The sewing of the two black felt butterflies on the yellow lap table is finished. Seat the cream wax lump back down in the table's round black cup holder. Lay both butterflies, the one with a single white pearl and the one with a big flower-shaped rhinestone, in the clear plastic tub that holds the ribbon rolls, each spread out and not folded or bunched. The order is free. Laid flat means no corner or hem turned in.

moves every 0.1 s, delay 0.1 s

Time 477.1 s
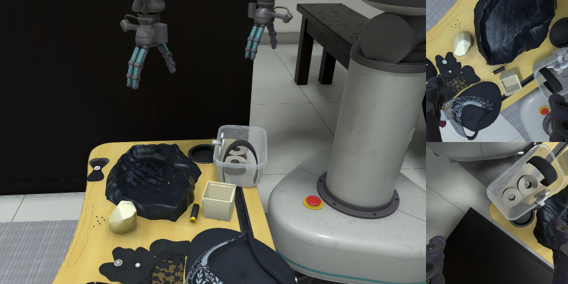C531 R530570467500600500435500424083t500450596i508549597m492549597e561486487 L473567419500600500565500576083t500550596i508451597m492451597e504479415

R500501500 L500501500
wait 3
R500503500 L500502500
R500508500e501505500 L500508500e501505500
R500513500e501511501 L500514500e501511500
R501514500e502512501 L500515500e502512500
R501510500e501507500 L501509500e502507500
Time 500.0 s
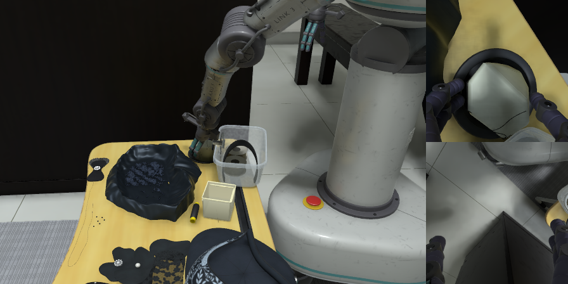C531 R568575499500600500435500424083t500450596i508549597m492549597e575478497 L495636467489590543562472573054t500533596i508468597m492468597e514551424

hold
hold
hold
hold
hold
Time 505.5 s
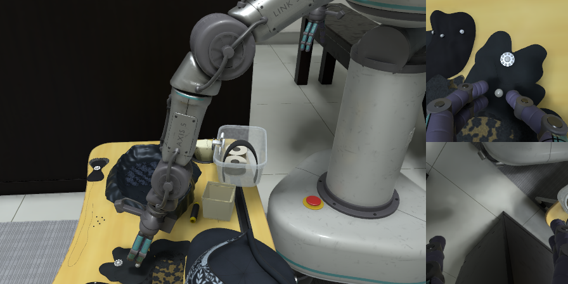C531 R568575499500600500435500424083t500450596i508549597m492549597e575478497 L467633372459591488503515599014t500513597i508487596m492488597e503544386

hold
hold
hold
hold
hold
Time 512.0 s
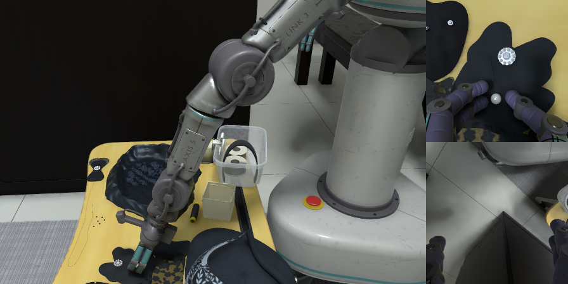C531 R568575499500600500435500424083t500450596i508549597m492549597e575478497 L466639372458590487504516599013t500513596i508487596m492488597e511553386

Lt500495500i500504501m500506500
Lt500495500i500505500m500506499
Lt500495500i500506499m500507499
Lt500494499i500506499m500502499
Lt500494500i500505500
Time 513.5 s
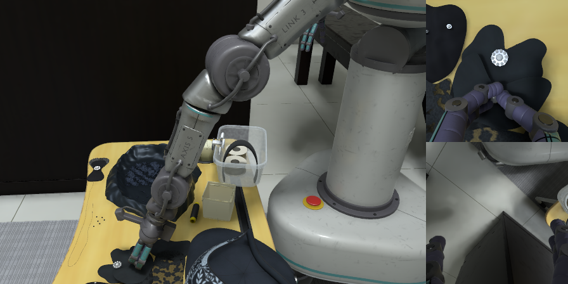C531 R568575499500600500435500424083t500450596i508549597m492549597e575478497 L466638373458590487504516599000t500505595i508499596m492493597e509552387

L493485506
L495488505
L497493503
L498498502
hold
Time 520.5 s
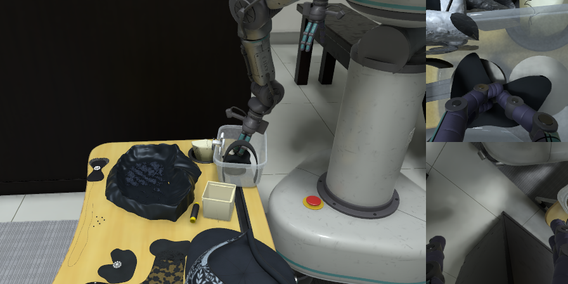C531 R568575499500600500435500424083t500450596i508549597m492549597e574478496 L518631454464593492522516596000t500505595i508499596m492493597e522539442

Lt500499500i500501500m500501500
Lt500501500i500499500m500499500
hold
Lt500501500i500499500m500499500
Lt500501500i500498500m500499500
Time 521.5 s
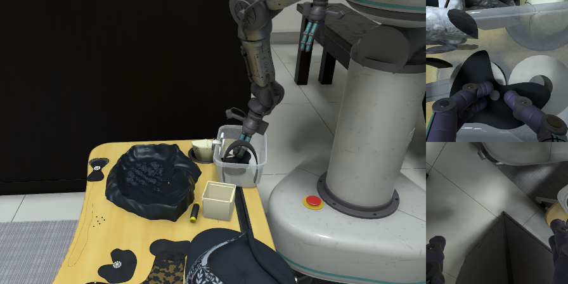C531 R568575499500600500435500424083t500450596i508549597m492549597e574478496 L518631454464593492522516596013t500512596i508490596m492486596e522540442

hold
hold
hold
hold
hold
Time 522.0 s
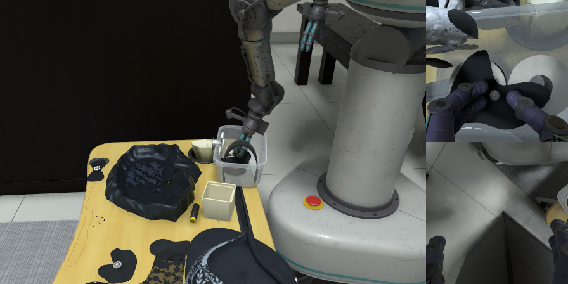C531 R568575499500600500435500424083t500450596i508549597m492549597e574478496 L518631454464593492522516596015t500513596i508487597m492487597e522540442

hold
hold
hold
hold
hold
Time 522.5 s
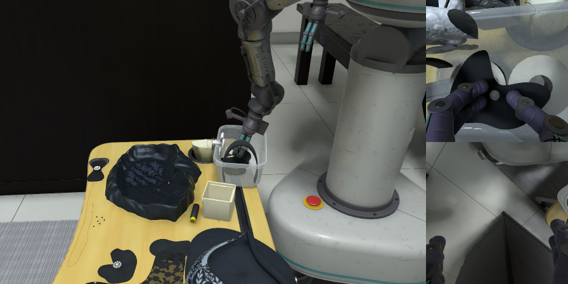C531 R568575499500600500435500424083t500450596i508549597m492549597e574478496 L518631454464593492522516596015t500514596i508487597m492487597e522540442

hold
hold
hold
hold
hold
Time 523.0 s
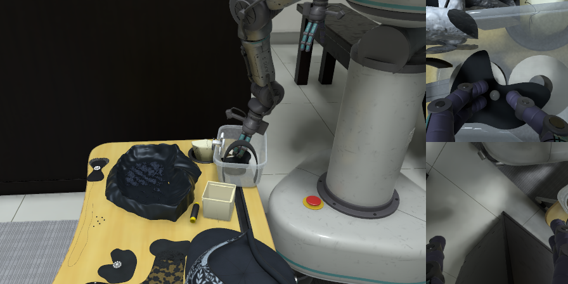C531 R568575499500600500435500424083t500450596i508549597m492549597e574478496 L518631454464593492522516596015t500514596i508487597m492487597e522540442

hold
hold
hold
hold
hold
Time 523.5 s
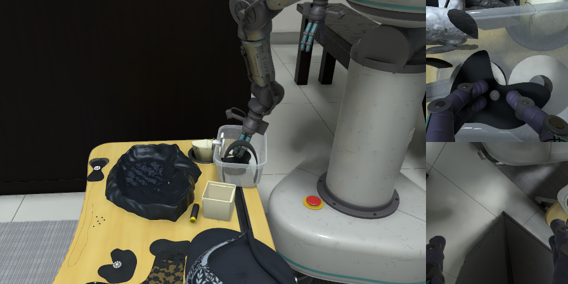C531 R568575499500600500435500424083t500450596i508549597m492549597e574478496 L518631454464593492522516596015t500514596i508487597m492487597e522540442

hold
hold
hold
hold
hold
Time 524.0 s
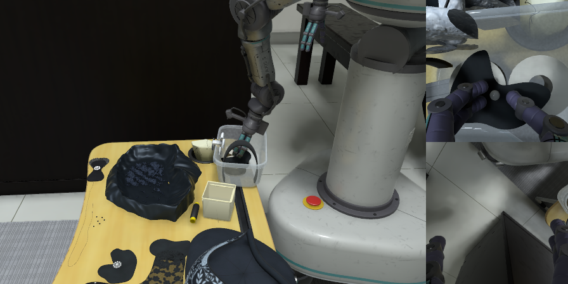C531 R568575499500600500435500424083t500450596i508549597m492549597e574478496 L518631454464593492522516596015t500514596i508487597m492487597e522540442

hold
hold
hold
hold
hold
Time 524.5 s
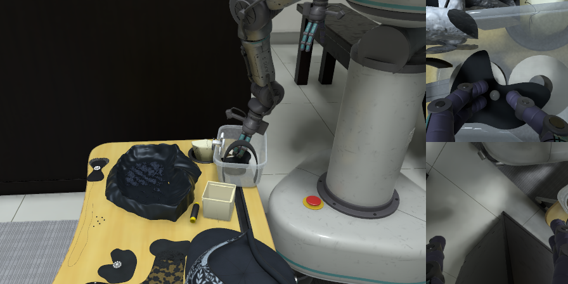C531 R568575499500600500435500424083t500450596i508549597m492549597e574478496 L518631454464593492522516596015t500514596i508487597m492487597e522540442

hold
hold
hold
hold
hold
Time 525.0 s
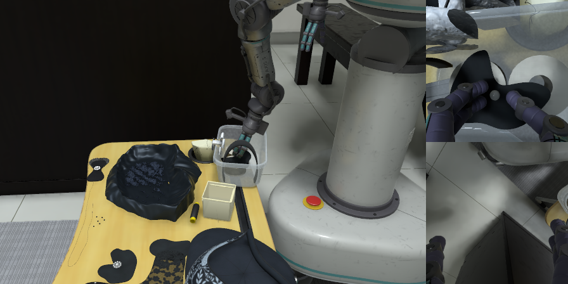C531 R568575499500600500435500424083t500450596i508549597m492549597e574478496 L518631454464593492522516596015t500514596i508487597m492487597e522540442

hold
L500496501
L500488501
L500476500
L499465499
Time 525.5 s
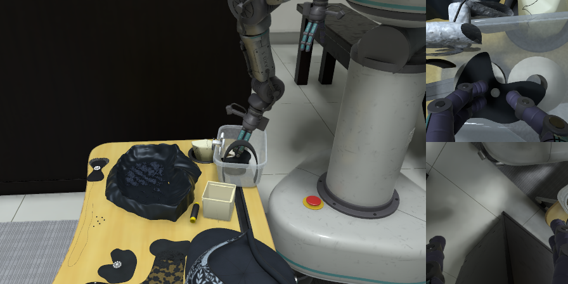C531 R568575499500600500435500424083t500450596i508549597m492549597e574478496 L518627454465593493522516596015t500514596i508487597m492487597e521537443

L497457497
L493455492t500502500i500498500m500499500
L482468478t500506500i500495500m500495500
L472485465t500509500i500491500m500492500
L469497458499499500500t500510500i500489500m500489500
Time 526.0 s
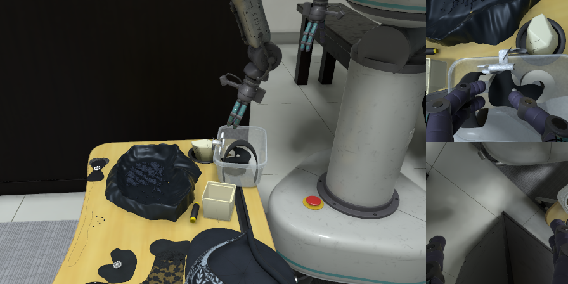C531 R568575499500600500435500424083t500450596i508549597m492549597e574478496 L512607448464593493522516596021t500517596i508484597m492484597e513516442

L469502456498498502500t500511500i500488500m500488500
L472505454498496504500t500511500i500488500m500488500
L475507452497494505500t500512500i500488500m500488500
L477509451495493506500t500512500i500488500m500488500
L479510451495493507500t500512500i500488499m500488499
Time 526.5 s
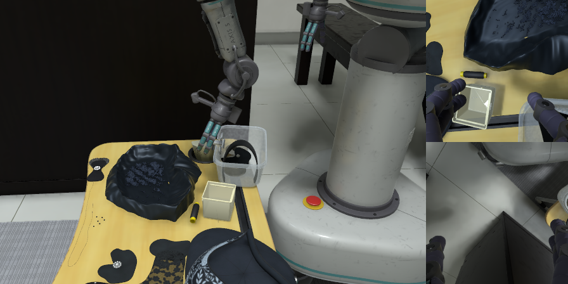C531 R568575499500600500435500424083t500450596i508549597m492549597e574478496 L496608423460591486514521597055t500534596i508467597m492467597e501516427

L480509451495492508500t500512500i500488499m500488499
L480509451495492507500t500511500i500489500m500489500
L479510451495492507500i500493500
L479510451495492507500m500497500e497512479
L479510451495492507500
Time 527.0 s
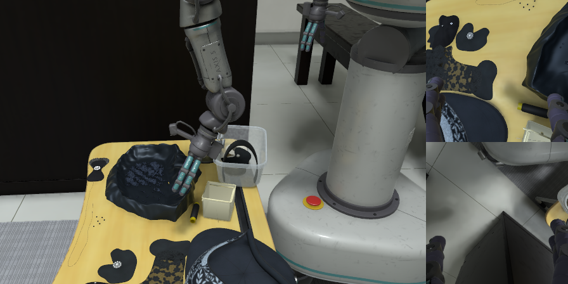C531 R568575499500600500435500424083t500450596i508549597m492549597e574478496 L484613396451582471496530595083t500550596i508451597m492451597e496523413

L479511451495493507500
L478516454496494506500
L477522458497495505500
L479525465498497503500
L481526473
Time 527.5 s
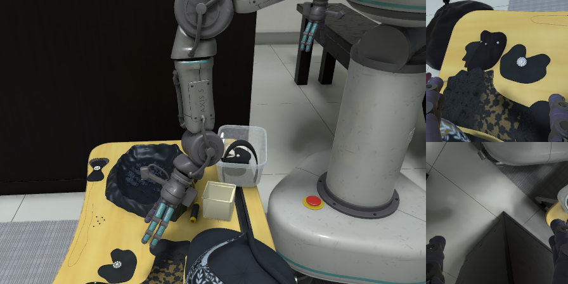C531 R568575499500600500435500424083t500450596i508549597m492549597e574478496 L472621371447574460482536591083t500550596i508451597m492451597e497534401

L486520483
L491513490
L495507496
hold
hold
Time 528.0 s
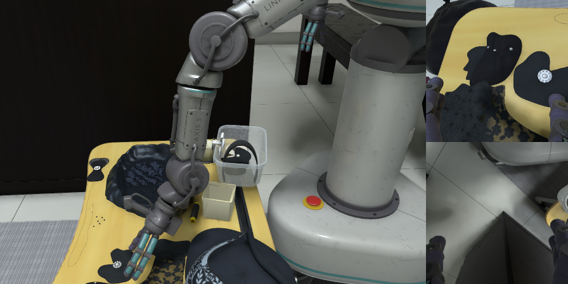C531 R568575499500600500435500424083t500450596i508549597m492549597e574478496 L467628364446574460481536591083t500550596i508451597m492451597e503545396

hold
hold
hold
hold
hold
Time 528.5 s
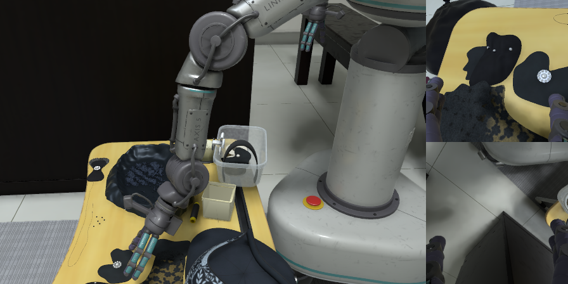C531 R568575499500600500435500424083t500450596i508549597m492549597e574478496 L467628364446574460481536591083t500550596i508451597m492451597e503545396

hold
hold
hold
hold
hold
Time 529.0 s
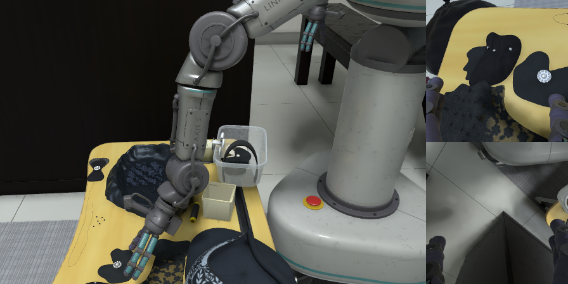C531 R568575499500600500435500424083t500450596i508549597m492549597e574478496 L467628364446574460481536591083t500550596i508451597m492451597e503545396

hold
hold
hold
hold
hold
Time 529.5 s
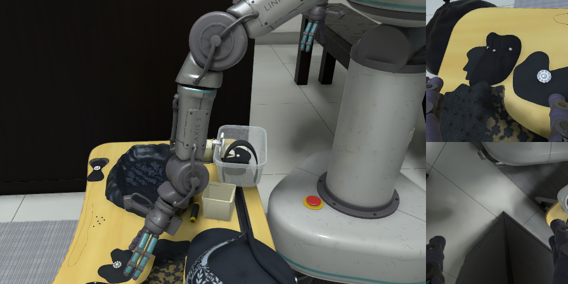C531 R568575499500600500435500424083t500450596i508549597m492549597e574478496 L467628364446574460481536591083t500550596i508451597m492451597e503545396

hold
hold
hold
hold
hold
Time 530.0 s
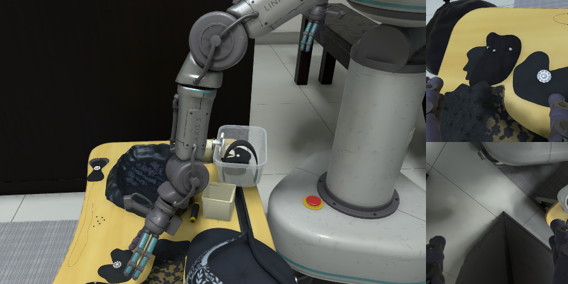C531 R568575499500600500435500424083t500450596i508549597m492549597e574478496 L467628364446574460481536591083t500550596i508451597m492451597e503545396

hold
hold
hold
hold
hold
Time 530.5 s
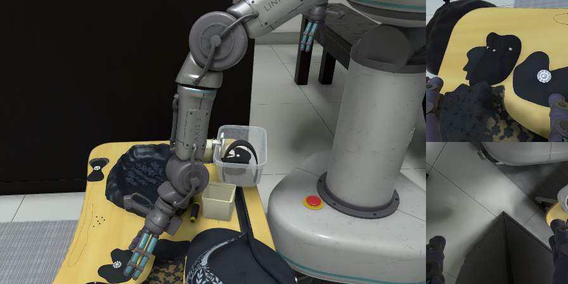C531 R568575499500600500435500424083t500450596i508549597m492549597e574478496 L467628364446574460481536591083t500550596i508451597m492451597e503545396

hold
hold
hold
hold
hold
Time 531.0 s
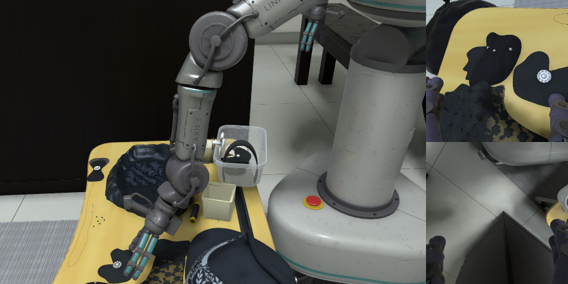C531 R568575499500600500435500424083t500450596i508549597m492549597e574478496 L467628364446574460481536591083t500550596i508451597m492451597e503545396

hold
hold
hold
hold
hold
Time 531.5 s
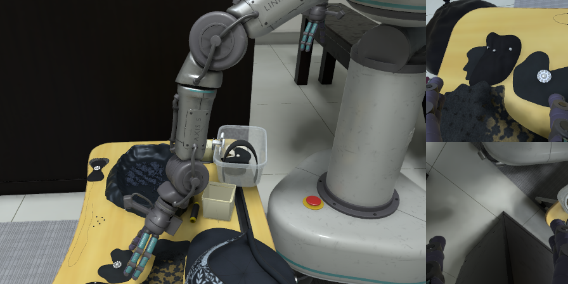C531 R568575499500600500435500424083t500450596i508549597m492549597e574478496 L467628364446574460481536591083t500550596i508451597m492451597e503545396

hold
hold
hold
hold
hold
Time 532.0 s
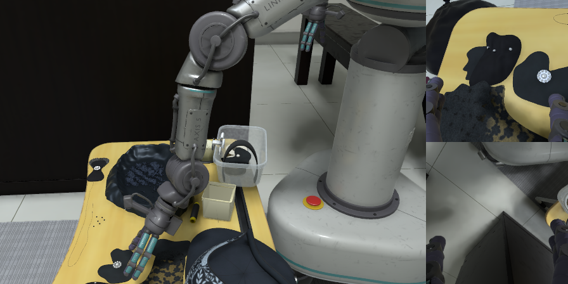C531 R568575499500600500435500424083t500450596i508549597m492549597e574478496 L467628364446574460481536591083t500550596i508451597m492451597e503545396

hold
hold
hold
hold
L499505500499499501500
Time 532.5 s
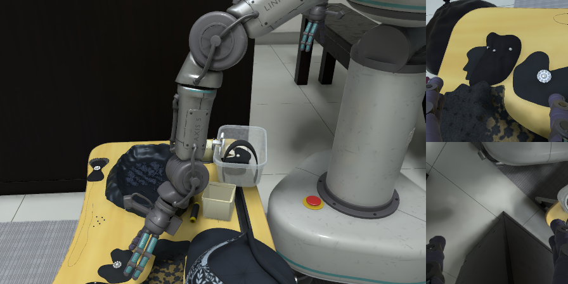C531 R568575499500600500435500424083t500450596i508549597m492549597e574478496 L467628364446574460481536591083t500550596i508451597m492451597e503545396

L499510499
L499515499
L499518499
L499516500
L499512501
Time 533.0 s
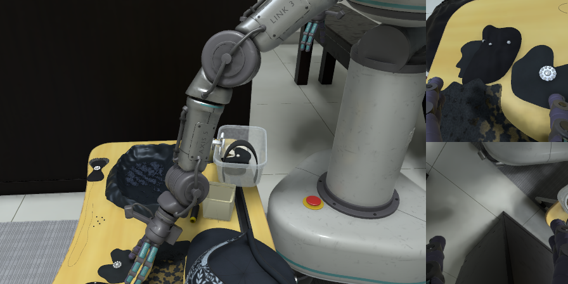C531 R568575499500600500435500424083t500450596i508549597m492549597e574478496 L467634364446573459480537591083t500550596i508451597m492451597e508552396

L500508505
L502504510
L504503516
L505503520
L506503523t500504498
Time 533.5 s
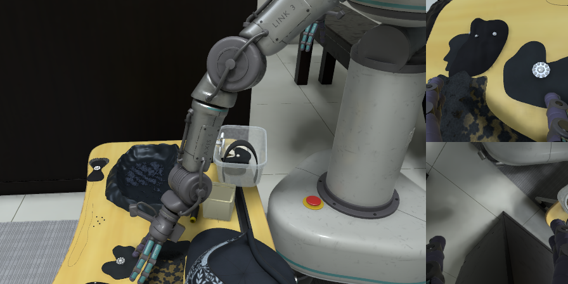C531 R568575499500600500435500424083t500450596i508549597m492549597e574478496 L468636369446573459480536591083t500547597i508451597m492451597e510555397

L506503524
L506503524t500507497
L507503523
L509503522t500508497
L512503520t500508496
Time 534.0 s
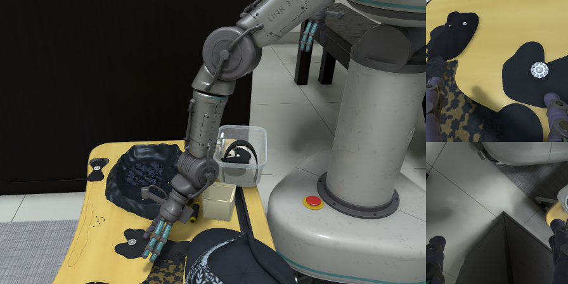C531 R568575499500600500435500424083t500450596i508549597m492549597e574478496 L471636381446573459480536591083t500547597i508451597m492451597e509552405

L512503515t500508496
L510503510
L507503505
hold
hold
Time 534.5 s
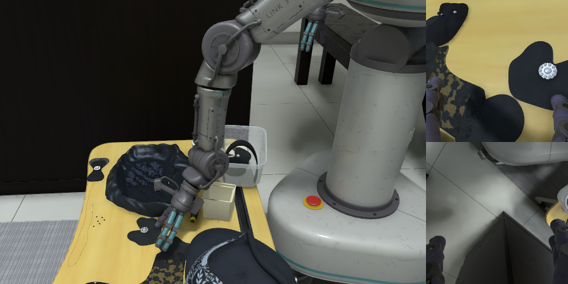C531 R568575499500600500435500424083t500450596i508549597m492549597e574478496 L476636387446573459480536591083t500552595i508451597m492451597e509551410

hold
Lt500503499
Lt500502499
hold
Lt500502499
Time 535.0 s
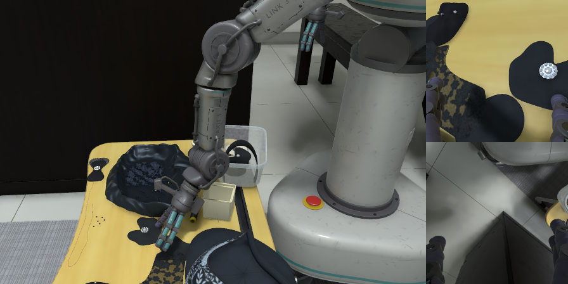C531 R568575499500600500435500424083t500450596i508549597m492549597e574478496 L476636387446573459480536591083t500552595i508451597m492451597e509551410

hold
Lt500501500
hold
hold
Lt500501500
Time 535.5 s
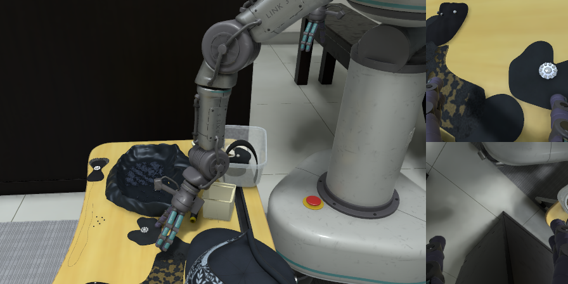C531 R568575499500600500435500424083t500450596i508549597m492549597e574478496 L476636387446573459480536591083t500551596i508451597m492451597e508551410

hold
Lt500500499
Lt500500499
hold
hold
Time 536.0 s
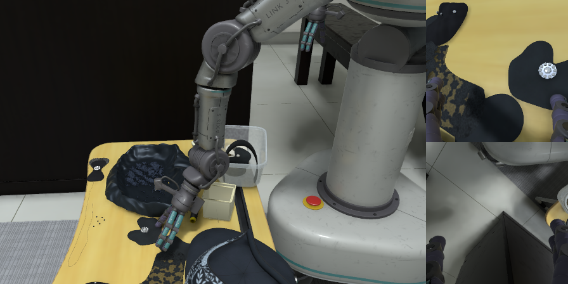C531 R568575499500600500435500424083t500450596i508549597m492549597e574478496 L476636387446573459480536591083t500551595i508451597m492451597e508551410

Lt500499500
Lt500499501
hold
hold
Lt500498501
